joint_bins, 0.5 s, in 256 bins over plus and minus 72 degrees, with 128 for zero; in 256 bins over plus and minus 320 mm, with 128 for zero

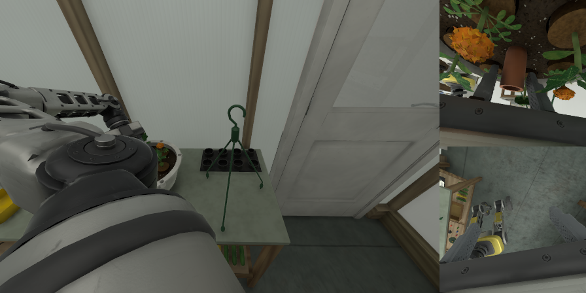R joints -8 138 36 86 139 -109 24, 349 -316 1317, 0 0 -100, 0 -100 0, 110. L joints 73 127 -102 82 -44 92 -132, 81 555 968, 15 -63 -76, 97 24 0, 44. Torso joints 439. Base. Head 55 38. Camera 90 71 1324, 45 64 -62, 82 -57 0

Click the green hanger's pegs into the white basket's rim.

128 128 128 128 128 128 128 255 118 135 152 131 133 143 138 103 128 128 128 128 128 128
